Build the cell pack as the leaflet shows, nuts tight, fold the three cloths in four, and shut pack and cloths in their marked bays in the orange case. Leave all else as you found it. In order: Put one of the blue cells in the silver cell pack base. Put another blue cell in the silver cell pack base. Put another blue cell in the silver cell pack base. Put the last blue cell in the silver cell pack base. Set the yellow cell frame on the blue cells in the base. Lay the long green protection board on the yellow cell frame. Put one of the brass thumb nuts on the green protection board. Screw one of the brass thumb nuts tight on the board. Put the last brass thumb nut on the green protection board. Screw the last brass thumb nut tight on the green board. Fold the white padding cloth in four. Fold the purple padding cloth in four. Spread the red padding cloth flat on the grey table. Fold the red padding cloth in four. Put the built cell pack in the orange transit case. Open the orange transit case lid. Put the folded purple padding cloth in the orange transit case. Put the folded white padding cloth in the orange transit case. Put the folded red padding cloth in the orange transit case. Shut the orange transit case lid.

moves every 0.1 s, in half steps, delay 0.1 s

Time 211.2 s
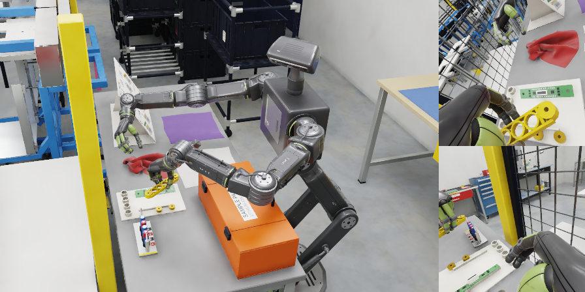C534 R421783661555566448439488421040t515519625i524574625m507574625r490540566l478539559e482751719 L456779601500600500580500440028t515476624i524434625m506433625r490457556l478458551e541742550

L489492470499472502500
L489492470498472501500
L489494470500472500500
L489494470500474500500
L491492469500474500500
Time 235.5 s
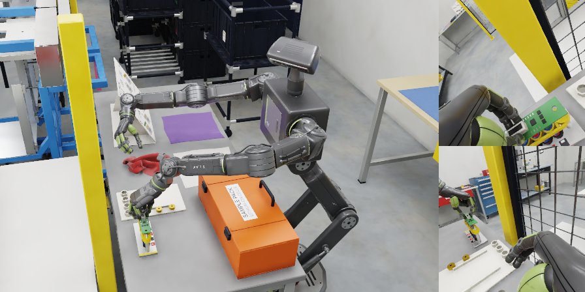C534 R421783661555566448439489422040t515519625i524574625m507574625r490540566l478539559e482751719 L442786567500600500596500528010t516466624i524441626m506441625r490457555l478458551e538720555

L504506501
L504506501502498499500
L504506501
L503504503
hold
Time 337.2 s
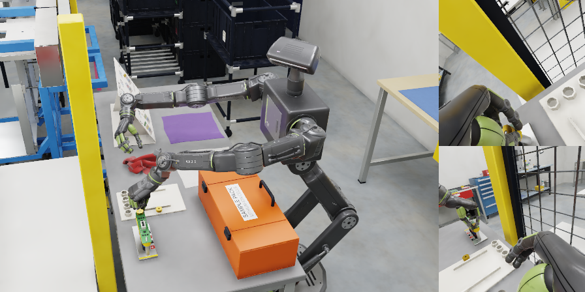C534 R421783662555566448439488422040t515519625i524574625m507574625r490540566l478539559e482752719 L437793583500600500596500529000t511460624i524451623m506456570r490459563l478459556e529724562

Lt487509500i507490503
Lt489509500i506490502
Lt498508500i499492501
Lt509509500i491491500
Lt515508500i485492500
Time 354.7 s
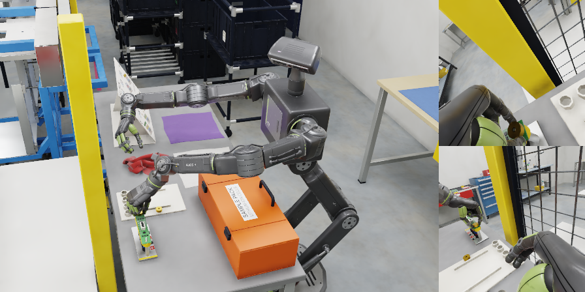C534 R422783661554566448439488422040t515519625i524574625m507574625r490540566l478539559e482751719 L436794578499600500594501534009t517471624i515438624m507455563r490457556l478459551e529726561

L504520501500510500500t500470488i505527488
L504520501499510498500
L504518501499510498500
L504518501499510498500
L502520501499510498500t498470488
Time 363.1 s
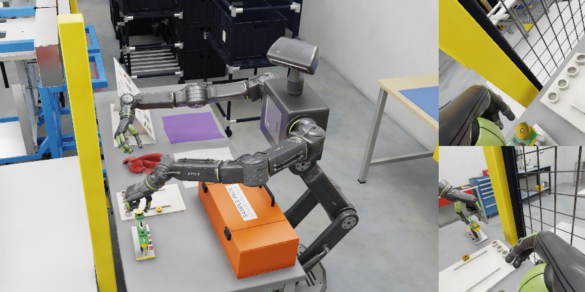C534 R421783661555566448439489421040t515519625i524574625m507574625r490540566l478539559e482752719 L436789577499600500600501494022t516479624i515428625m507457574r490460566l479461559e534729556

L516490526500488500500
L521500535500486500500
L522504539500486500500e496482507
L522506539499484498500e491480513
L522504539499484498500
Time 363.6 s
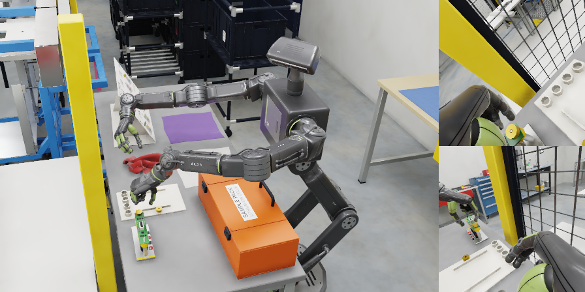C534 R421783661555566448439489421040t515519625i524574625m507574625r490540566l478539559e482752719 L440787585499600500600501505022t516479624i515428625m507457574r490460566l479461559e535724556

L522506539500484500500
L522506537500484500500
L522506537499484498500
L521506535499486498500
L521510533500488500500
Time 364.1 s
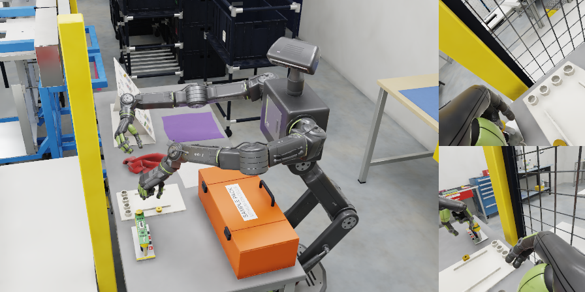C534 R421783661555566448439489421040t515519625i524574625m507574625r490540566l478539559e482752719 L446789595499600500598501521022t516479624i515428625m507457574r490460566l479461559e533721559

L516520526500490500500
L514530519
L511536515
L510538512e486516510
L509538508
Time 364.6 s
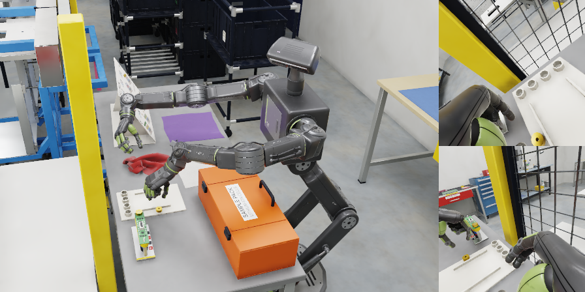C534 R421783661555566448439489422040t515519625i524574625m507574625r490540566l478539559e482752719 L449796601499600500596501528022t516479624i515428625m507457574r490460566l479461559e530723561

L506538506
L506540505
L502536501
L502526499
L502516501
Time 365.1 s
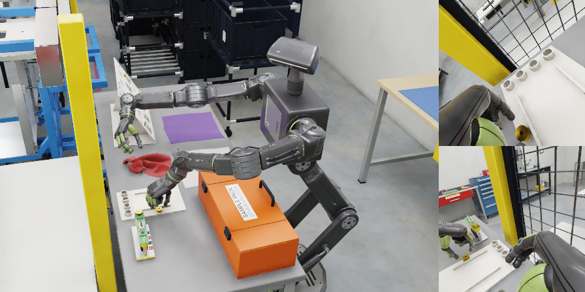C534 R421783661555566448439489422040t515519625i524574625m507574625r490540566l478539559e482752719 L450807603500600500596501528022t516479624i515428625m507457574r490460566l479461559e528729563

L502506501
hold
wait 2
L502500499
hold
L502500499500498500500
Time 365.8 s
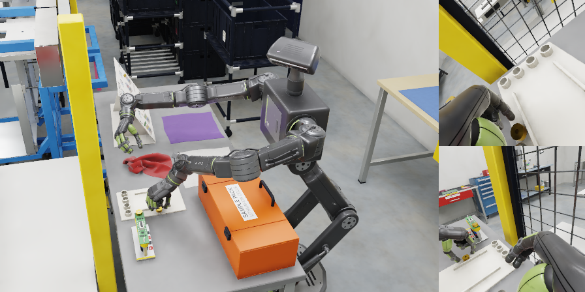C534 R421783661555566448439489422040t515519625i524574625m507574625r490540566l478539559e482752719 L450810603499600500596501528022t516479624i515428625m507457574r490460566l479461559e527730563

L502502499
L502502501
L502502501
L502502501
L502502499
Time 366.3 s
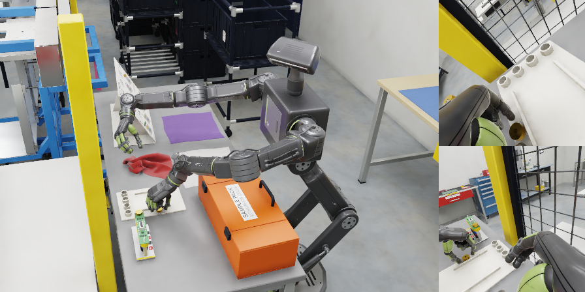C534 R421783661555566448439489422040t515519625i524574625m507574625r490540566l478539559e482752719 L450811603500600500596501529022t516479624i515428625m507457574r490460566l479461559e527731563

L502502499
hold
L504500501502500499500
hold
hold
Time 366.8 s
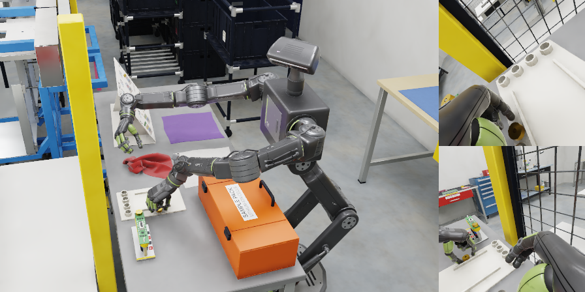C534 R421783661555566448439488422040t515519625i524574625m507574625r490540566l478539559e482752719 L450811603500600500596500529022t516479624i515428625m507457574r490460566l479461559e527732563

L502500499i500500501
Lt500496500i500503500
Li500504500
Lt500496500i500505500
Lt499496500
L504500501i500505500
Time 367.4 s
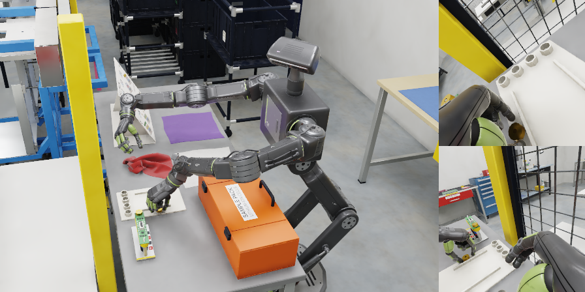C534 R421783661555566448439489422040t515519625i524574625m507574625r490540566l478539559e482752719 L450811603499600500596500529017t516475624i515429626m507457574r490460566l479461559e527732563

Lt499497500i500507499
Lt500496500
Li500507499
Lt500501500
Lt500499499i500503499
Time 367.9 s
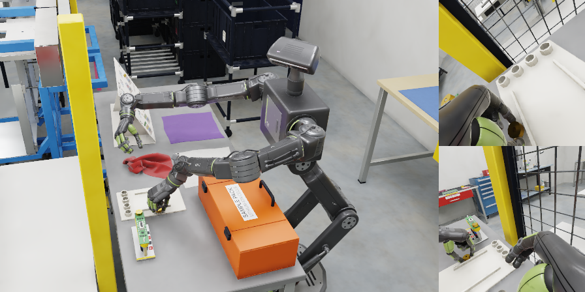C534 R421783661555566448439488421040t515519625i524574625m507574625r490540566l478539559e482752719 L450811603499600500596500529011t515472624i515434626m507457574r490460566l479461559e527732563

Lt500494498i501507498m500500498r500500498l500500499
Lt501491498i502508498m500500497r500500497l500500497
Lm500500497
Li501508498m500500497r500500497l501499497
Lt501494499m500500497r500500497l501499498
Lm500500497l501499498
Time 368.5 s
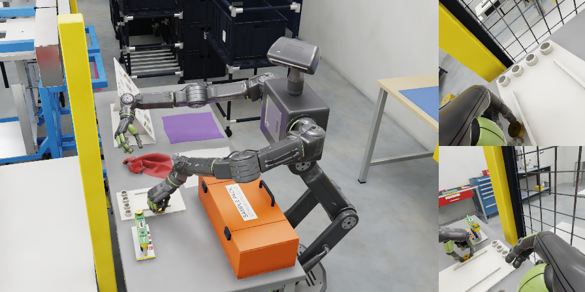C534 R421783661555566448439489421040t515519625i524574625m507574625r490540566l478539559e482752719 L450811603500600500596500529009t515470624i516434625m507456571r490460563l479460556e527732563

Lm500500497r500500497l500500498
hold
Lm500500497r500499497l500500498
hold
Lt500493498m500500497l500499498
L502492501r499499498e495494506
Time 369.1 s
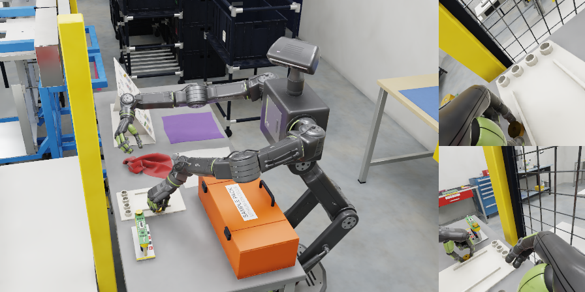C534 R421783661555566448439489422040t515519625i524574625m507574625r490540566l478539559e482752719 L450811603500600500596500529010t515470624i515435625m507456566r490459558l479460553e527732563

L502484501e497486505
L501468498i502509498m500499499r500499499l500499499
L503452495
L501444489i501509498r500498499
L502448480
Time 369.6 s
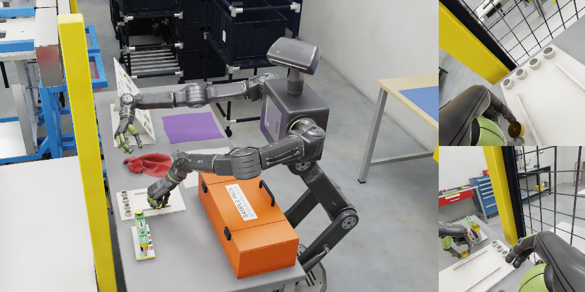C534 R421783661555566448439489421040t515519625i524574625m507574625r490540566l478539559e482752719 L450805602500600500596500529010t515471624i516435625m507456563r490458556l478458551e528727562

L503450474
L502450472e517474488
L502450472e516472491
L504450472
L503456470
